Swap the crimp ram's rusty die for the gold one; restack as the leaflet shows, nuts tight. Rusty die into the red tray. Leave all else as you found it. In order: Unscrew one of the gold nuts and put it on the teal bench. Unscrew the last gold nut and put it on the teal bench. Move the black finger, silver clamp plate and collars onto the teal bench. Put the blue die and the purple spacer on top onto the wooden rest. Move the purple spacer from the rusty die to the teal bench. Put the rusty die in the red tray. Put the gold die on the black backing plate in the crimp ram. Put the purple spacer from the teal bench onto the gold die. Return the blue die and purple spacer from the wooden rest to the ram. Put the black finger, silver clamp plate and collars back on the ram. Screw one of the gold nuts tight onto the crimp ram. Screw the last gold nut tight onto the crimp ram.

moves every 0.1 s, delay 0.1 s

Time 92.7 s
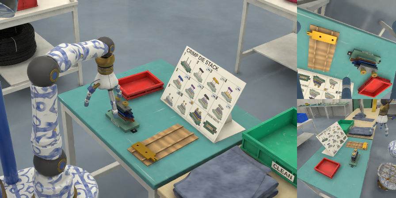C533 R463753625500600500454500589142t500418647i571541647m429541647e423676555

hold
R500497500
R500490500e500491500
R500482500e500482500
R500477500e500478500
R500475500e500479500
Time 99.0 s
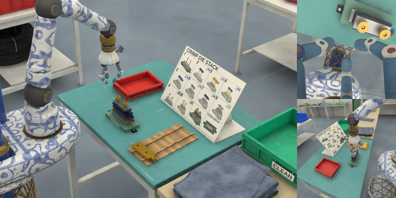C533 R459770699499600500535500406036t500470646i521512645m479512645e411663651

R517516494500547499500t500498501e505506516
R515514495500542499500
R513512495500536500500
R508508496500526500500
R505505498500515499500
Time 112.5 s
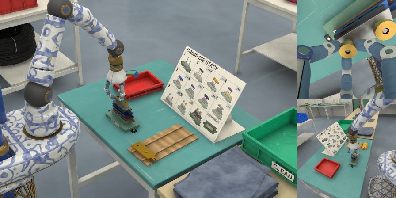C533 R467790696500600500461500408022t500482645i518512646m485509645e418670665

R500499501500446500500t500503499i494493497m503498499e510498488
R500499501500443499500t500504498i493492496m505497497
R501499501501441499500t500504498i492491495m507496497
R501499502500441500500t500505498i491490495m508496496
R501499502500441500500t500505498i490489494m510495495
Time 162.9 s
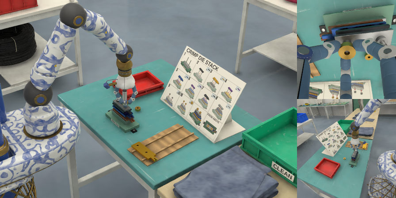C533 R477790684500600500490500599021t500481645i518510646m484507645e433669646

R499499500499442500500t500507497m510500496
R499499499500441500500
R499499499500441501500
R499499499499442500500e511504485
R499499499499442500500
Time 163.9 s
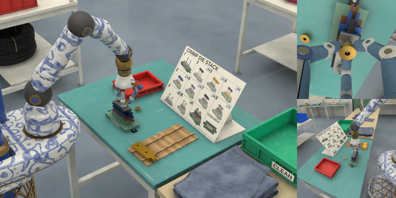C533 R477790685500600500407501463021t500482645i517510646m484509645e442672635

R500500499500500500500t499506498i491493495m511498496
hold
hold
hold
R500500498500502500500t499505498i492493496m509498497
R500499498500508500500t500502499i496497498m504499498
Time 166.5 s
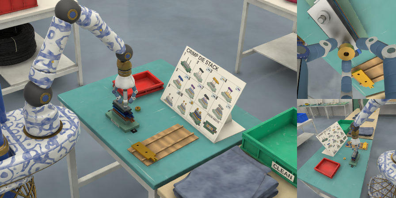C533 R477790684500600500578500437035t500475647i522513647m478513647e426669657

R499499500500559500500
R500500500500559500500
R500500501500559500500
R500500500500559500500
R499500500500559500500
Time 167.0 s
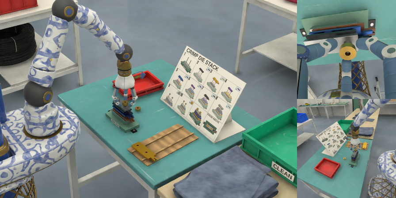C533 R477790684500600500489500401035t500475647i522513647m478513647e423670662

R500500501500555500500
R500500500500534500500
R500500500500512500500
hold
hold
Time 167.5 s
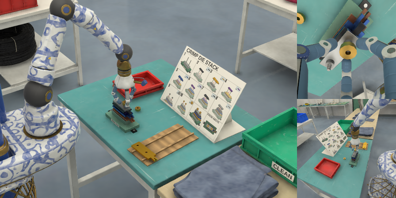C533 R477790684500600500431500428035t500475647i522513647m478513647e420671667

R500500500500498500500t500503500i497498500m503498500
Rt500505500i495497500m505497500
R500500500500497500500t500505500i495497500
R500500500500495500500t500505500i499499500m505497500
R500500500500491500500t500502499i496497498m503498499
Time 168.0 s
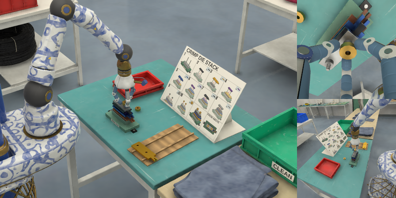C533 R477790684500600500434500425026t500480647i519511648m482510647e420671667

R500500500500485500500t500504498i491495496m506496497
R500499500500470500500t500505497i490494495m507496496
R500499500500455500500
R500499500500446500500i492492495m507499496
R500499500500443499500t500505498i491491495m509498496
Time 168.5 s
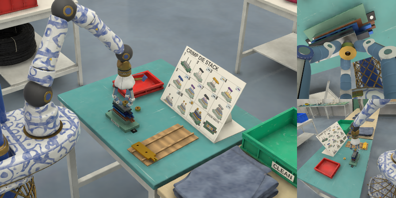C533 R476790684500600500494500400022t500482645i517512646m483508646e423670662

R501499500500442499500i490490494m511498495
R501498500500442500500t500506497
R501498500500442500500m512498495
R501499501500442500500
R501498501500441500500
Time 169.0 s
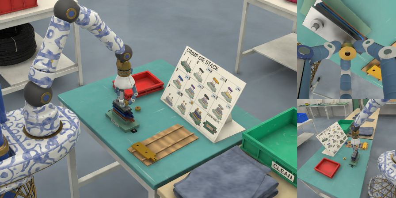C533 R476790684500600500580500440021t500482645i517511646m483508646e425669658

R502498501500441500500i491490495
R501499501500442500500
R501498501500442500500
R501498502500441500500
R501499502500441500500m512500495
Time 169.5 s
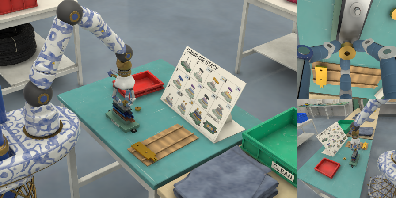C533 R477790684500600500590500544021t500481645i517510646m483507645e429669652

R500499501500442500500
R500499501500442500500
R500499501500442500500
R499499501500442500500
R499499501500442500500
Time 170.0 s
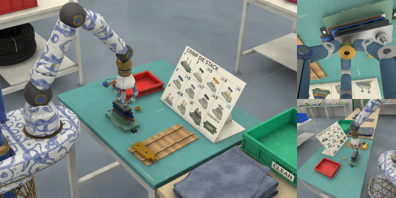C533 R477790684500600500490500600021t500481645i517510646m484508645e433669646

R499499500499442500500
R499499500499441500500
R499499500499441501500
R499499499500442501500e510504485
R500499499500442500500
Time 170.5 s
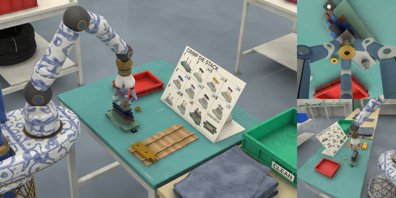C533 R477790685500600500411500546021t500481645i518510647m485508645e437670642

R500499498500442500500
R500499498499446500500
R500499498500466500500
R500499498500488500500i490490494
hold
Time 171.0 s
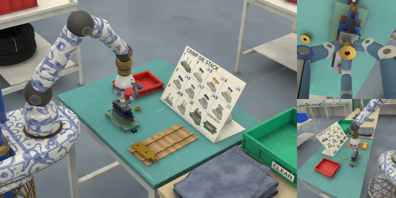C533 R476789685500600500407500463021t500482645i517510647m484509645e441672635

hold
R500500499500500500500
hold
hold
hold
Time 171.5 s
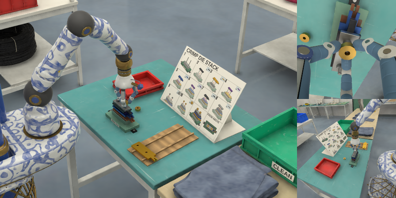C533 R476790685500600500408500462021t500482645i518510647m485509645e441672635

R500500500500500500500
Rm510498496
hold
hold
R501499499500502500500t500505498i492494496m506499498
R501499498500508500500t500501499i498498499m502500499
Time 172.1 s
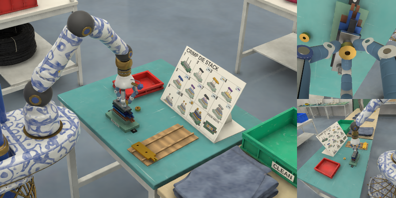C533 R476790685500600500408500462021t500482645i518510647m485509645e441672635

R500499498500527500500t500499500i501500500m499500500
R500499499500547500500t500499500i501501500m499500500
R500499500500557500500t500499500i502502500m499500500
R500500500501559500500t500498500i502502500m498500499
R500500500501559500500t500497500
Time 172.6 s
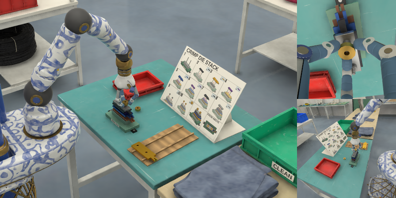C533 R477789684500600500402500522026t500480646i520510647m483511646e438670639

R499499500500559500500
R499499501500558500500i502501500m498501501
R500500500500558500500t500498501i501501500
R500500500500558500500m498502502
R500500500500558500500m498501501
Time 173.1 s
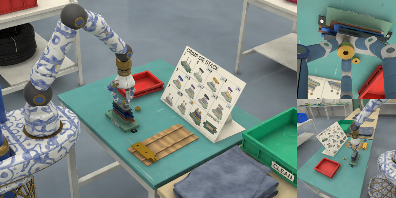C533 R476789684500600500476500597031t500477646i522512647m480511646e434669645

R500499500500558500500t500499500
R500499500501559500500
R500500500501558500500
R499500500500558500500
R499500501500558500500
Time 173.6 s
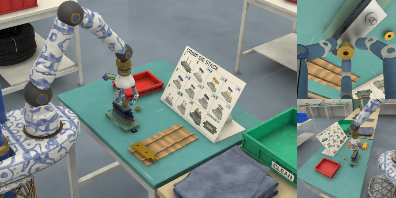C533 R476789684500600500576500565034t500475646i522512647m479512647e430668650

R500500500500558500500
R500500500500559500500
R500500500500559500500
R499500500500558500500
R499500500501558500500
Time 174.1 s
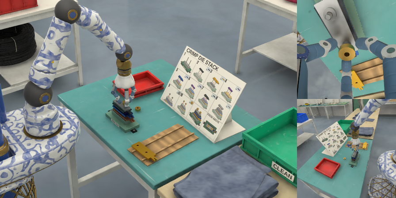C533 R476789684500600500592500462034t500475646i522512647m478512647e426669656

R500500500501559500500
R500499500500558500500
R500499501500558500500
R499500501500558500500
R499500500500558501500
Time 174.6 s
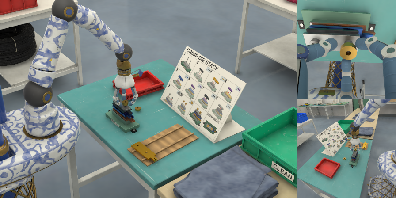C533 R476789685500600500507500400034t500475646i522512647m478512647e422669661

R500500500500555501500
R500500500500534500500
hold
R500500500500502500500
R500500500
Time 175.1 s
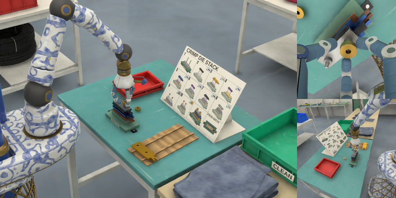C533 R476789684500600500438500422034t500475646i522512647m478512647e420671666

hold
R500500500500499500500t500502500i497499500m503499500
R500500500500498500500t500504500i495498500m505498500
R500500500500498500500t500504500i499500499
R500500500500497500500t500504500i500500499m504497500
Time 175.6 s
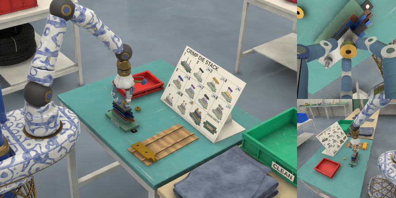C533 R476789684500600500438500421031t500477646i521512647m481511647e420671666

R500500500500495500500t500504500i500500499
R500499500500491500500t500502499i493496498m504497498
R500499500500485500500t500505497i487493495m508495495
R500500500500470500500i489493496
R500499500500455499500t500506497i489493495m508496496
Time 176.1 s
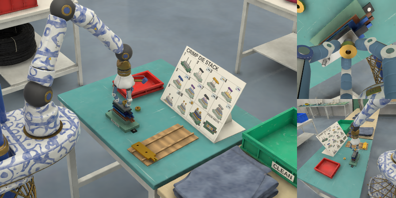C533 R476789684500600500451500413023t500481646i520512646m485508646e420670665

R500499500500447499500t500506498i489490495m510497496
R500499501500444500500t500507497i488489493m512497494
R501499501500442500500t500508496i487487492m514496493
R501499501500442500500i486486492m515496493
R501499501500442499500i487486492m516496492
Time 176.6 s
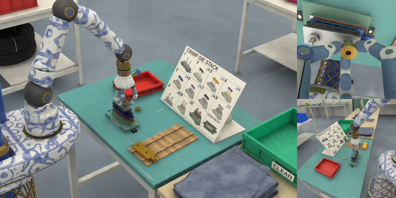C533 R476790684500600500544500410021t500483645i517513646m485506645e424669659

R501499502500443500500t500507497
R501499502500443500500i488486492
R501499502501442500500i488485492
R500499503501442500500
R500499503500442500500i489485492m517498492
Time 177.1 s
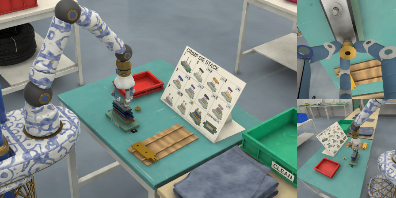C533 R476790684500600500600500496020t500483645i516512646m484506645e427668654

R500499503500442500500
R499499503500442500500
R499499503500443500500
R498499503500442500500
R498499502500442500500
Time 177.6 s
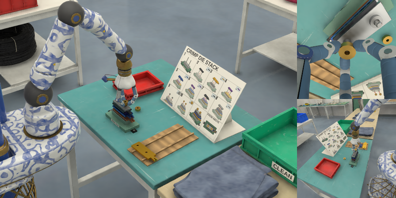C533 R477789684500600500550500587020t500481645i518510646m485506645e431669649

R497500501499443500500t499510495m516499493
R497500501499443500500
R497500500499443501500
R497499500500443501500t499511495i487489492m515499494
R498499499500442501500
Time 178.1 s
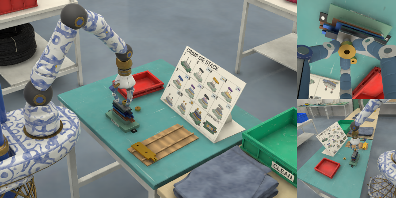C533 R477789685501600500447500585020t500481645i518509646m486506645e434669644

R498499499499442500500
R498499499499442500500
R499499498499443501500t499510496m513498494e510504484
R499499498499447501500
R499499498500467500500
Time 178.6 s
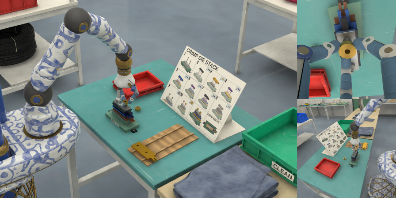C533 R476789685500600500400500492020t500481645i520508646m487507645e439671637

R500499498500488500500t499510496i485490492m512498495
hold
hold
R500494498500513500500
R500487498500524500500
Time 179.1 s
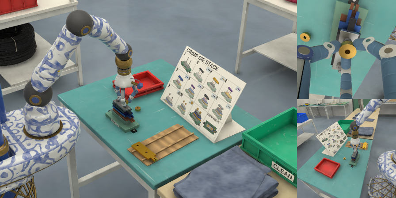C533 R476788685500600500407500463020t500482645i519509646m486507645e440671635

R501481499500528500500
R505480503500528500500t499509495i484489491m512496494
R513491508500528500500
R521505513500527500500
R529522517500527500500
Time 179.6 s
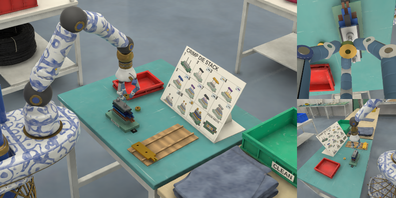C533 R479781686500600500401500511020t500482645i520509646m487507645e436669637

R533535520500528500500
R533544520500527499500
R531548519501527499500t499509496i483490491m511496495
R525547515501528498500
R519543510500526498500
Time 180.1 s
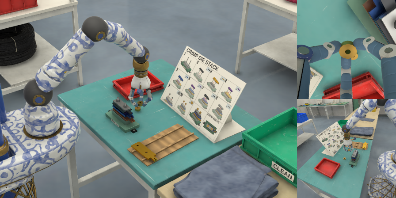C533 R495800697499600500419499558020t500482645i520509646m487507645e454685650

R510533506500516499500
R504522503
R501514501
R500509500t499507497i485491492m509498496
R500504499t499505499i488492494m506499498
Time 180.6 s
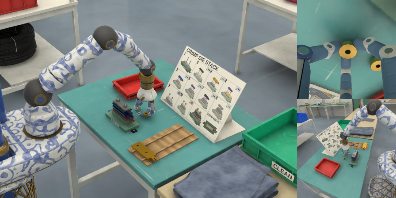C533 R500816700499600499436500577020t500482645i519510646m486507645e460697657

Rt499505498
R500500500500500499500t499505498
Rt499506498m507499497
hold
Rt499504498i491494496m505499498
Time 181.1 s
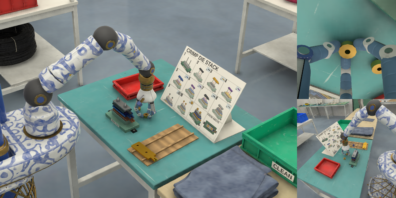C533 R500817700501600499436501577021t500481646i519510646m486507646e461697658

Rt500501499i497498498m502500499
R500500500500501500500t500499500i501500500m499500500
Rt500499500i501501500m499501500
R500499500500499500500t500498500i501501500m498501500
R499495500t500498500i502501500m498502500
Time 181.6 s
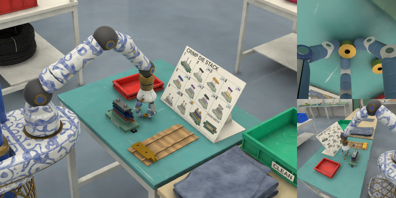C533 R501817700500600499436501577024t500480646i520510646m484507646e460697658

R500491500t500496500i504502500m497502500
R500490500t500497500i502502500m495504500
R500490500i501501500m495504500
Rt500498500
Rm498502501
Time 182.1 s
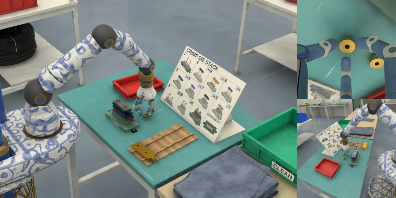C533 R500813700501600500435501576033t500475646i523513646m480511646e459694657

Rt500499501
Rt500499501m499501501
R500499500t500492500i500501500
Rt500490501
Rt500489501
Rt500489501
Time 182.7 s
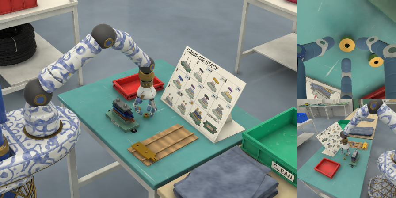C533 R500813700501600499436501576041t500468647i523513646m477513647e459694657

Rt500490500
Rt500490500
Rt500490499
Rt500491499
hold
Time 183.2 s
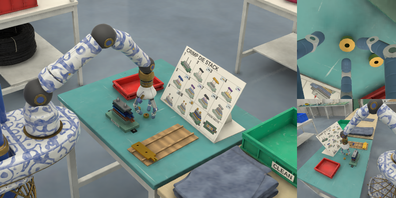C533 R500813700501600499436501576051t500452647i523513646m477513647e459694657

hold
hold
R499495500500505500500
R498488499500512500500
R494477498501521500500
